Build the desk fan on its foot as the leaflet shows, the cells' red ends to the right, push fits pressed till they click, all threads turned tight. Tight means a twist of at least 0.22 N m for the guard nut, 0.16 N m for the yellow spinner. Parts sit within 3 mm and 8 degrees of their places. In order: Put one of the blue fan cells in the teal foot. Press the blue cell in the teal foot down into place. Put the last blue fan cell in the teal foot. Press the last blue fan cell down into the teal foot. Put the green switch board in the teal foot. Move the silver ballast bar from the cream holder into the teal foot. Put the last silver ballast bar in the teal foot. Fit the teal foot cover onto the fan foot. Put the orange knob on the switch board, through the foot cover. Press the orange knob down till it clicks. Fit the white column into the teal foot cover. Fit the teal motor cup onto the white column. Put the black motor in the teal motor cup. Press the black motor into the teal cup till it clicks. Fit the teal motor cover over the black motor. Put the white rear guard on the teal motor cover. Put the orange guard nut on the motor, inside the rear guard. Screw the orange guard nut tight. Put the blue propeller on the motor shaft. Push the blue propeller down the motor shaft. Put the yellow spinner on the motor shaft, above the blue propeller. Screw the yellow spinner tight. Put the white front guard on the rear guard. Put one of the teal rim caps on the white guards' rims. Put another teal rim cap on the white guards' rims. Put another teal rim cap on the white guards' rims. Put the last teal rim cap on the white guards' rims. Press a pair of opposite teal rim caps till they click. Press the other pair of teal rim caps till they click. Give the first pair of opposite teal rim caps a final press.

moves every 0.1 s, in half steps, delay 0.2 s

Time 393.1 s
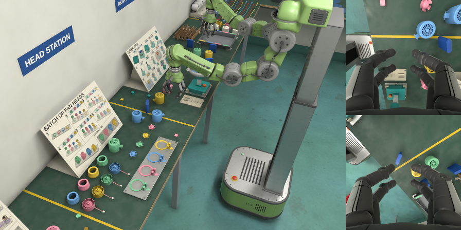C540 R568741751500600499442500581031t519477647i518524647m482523646r482477646e622706703 L509759598500600500408500539031t518523646i518477647m482477647r482523646e583716582

hold
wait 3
B500501500
B501505500
B503511500
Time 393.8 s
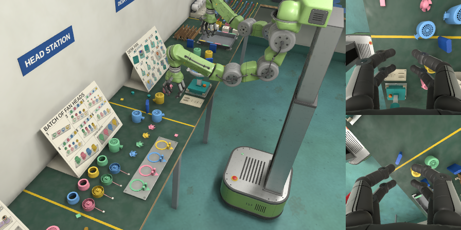C540 R568741751500600500441500581031t519477647i518524647m482523646r482477646e622706703 L509759598500600500408500539031t518523646i518477647m482477647r482523646e583716582

L499500496 B504517500
B505522500
R498496491 B507527499
B508532499
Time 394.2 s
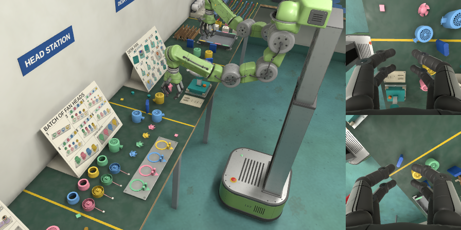C540 R565741747500600500441500581031t519477647i518524647m482523646r482477646e619706699 L506759594499600500408500539031t518523646i518477647m482477647r482523646e580716579

B509537499
B510541499
B512546499
B512550500
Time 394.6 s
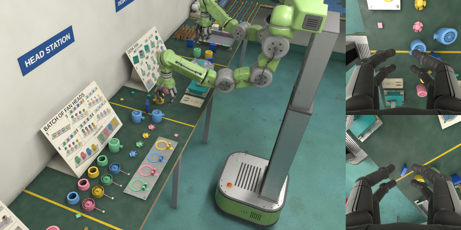C540 R556741735500600500442500581031t519477647i518524647m482523646r482477646e611706688 L497759582500600500408500539031t518523646i518477647m482477647r482523646e572716567

B513553499
B514556499
B515560499
B515562499
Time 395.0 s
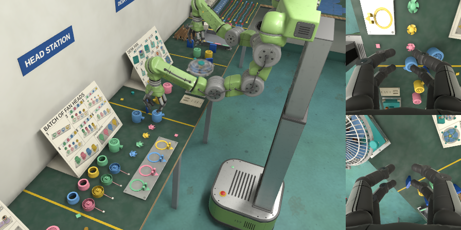C540 R542741716500600500442500581031t519477647i518524647m482523646r482477646e598706670 L483759564500600500408500539031t518523646i518477647m482477647r482523646e558716550

B515564499
B516565499
B517566499
B517567499
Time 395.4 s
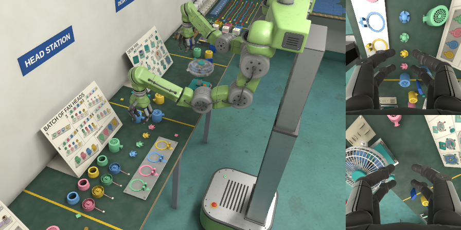C540 R526741694500600500442500582031t519477647i518524647m482523646r482477646e582706648 L466759541500600500408500540031t518523646i518477647m482477647r482523646e541716527

B516567499
B516567498
B516566498
B516565499
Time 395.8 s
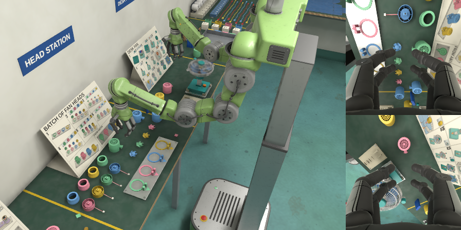C540 R508741669500600500442500582031t519477647i518524647m482523646r482477646e564706624 L447759517500600500408500540031t518523646i518477647m482477647r482523646e523716503

B516563499
B515561499
B514559499
B514556499
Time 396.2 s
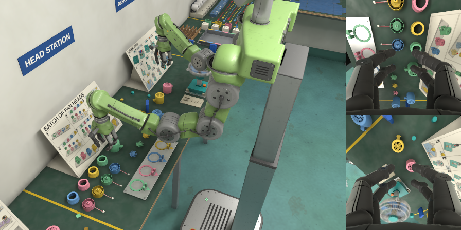C540 R491741646500600500443500582031t519477647i518524647m482523646r482477646e546706600 L429759494500600500409500540031t518523646i518477647m482477647r482523646e505716480

B513552499
B512548499
B511544499
B510540499
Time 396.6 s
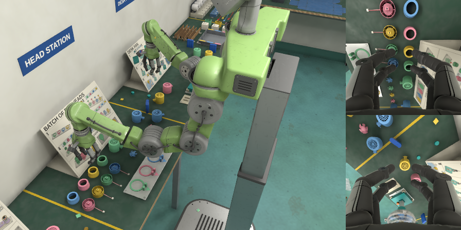C540 R476741626500600500443500582031t519477647i518524647m482523646r482477646e531706580 L414759475500600500409500541031t518523646i518477647m482477647r482523646e489716460

B508535500
B507530500
B506525500
B505520499
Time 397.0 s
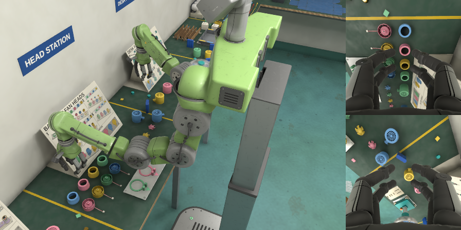C540 R465741613500600500443500582031t519477647i518524647m482523646r482477646e520706565 L403759461500600500409500541031t518523646i518477647m482477647r482523646e478716445

B504514499
B502509500
B501504500
B506500500
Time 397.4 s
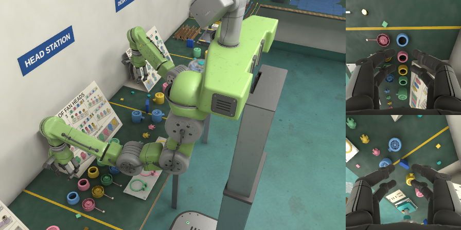C540 R461741606500600500443500582031t519477647i518524647m482523646r482477646e514706558 L398759455500600501409500541031t518523646i518477647m482477647r482523646e472716438

B517499500
B528500500
B536500500
B541500501
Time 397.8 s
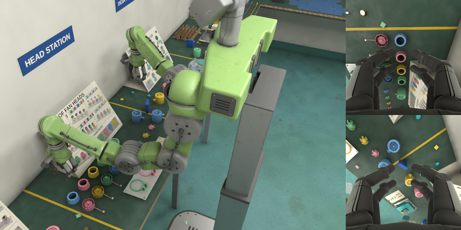C540 R458740608499600500443499582031t519477647i518524647m482523646r482477646e511706559 L396758456499600500409499541031t518523646i518477647m482477647r482523646e469716439

B543500501
B540501500
B534500500
B525500500
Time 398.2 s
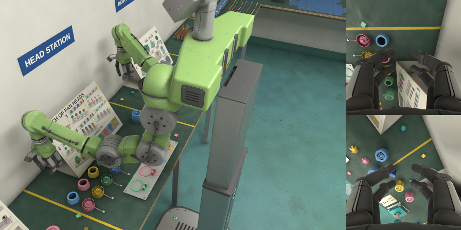C540 R438742616500600500443500582031t519477647i518524647m482523646r482477646e494706566 L377760464500600500409500541031t518523646i518477647m482477647r482523646e453716446

B514500500
hold
hold
hold
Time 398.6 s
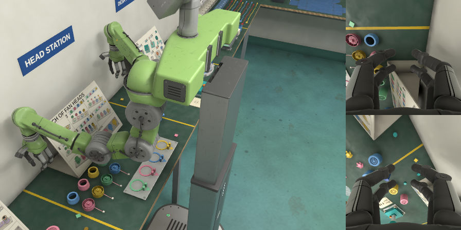C540 R430742620500600500443500582031t519477647i518524647m482523646r482477646e485706570 L369759468500600500409500541031t518523646i518477647m482477647r482523646e443716450

hold
hold
hold
hold
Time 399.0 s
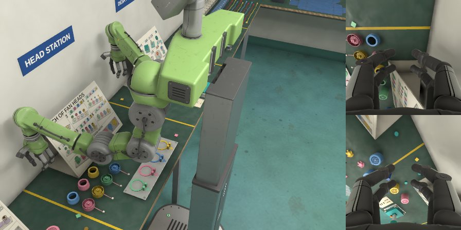C540 R432741619500600500443500582031t519477647i518524647m482523646r482477646e485706570 L370758467499600500409499541031t518523646i518477647m482477647r482523646e443716450

hold
hold
hold
R501518494
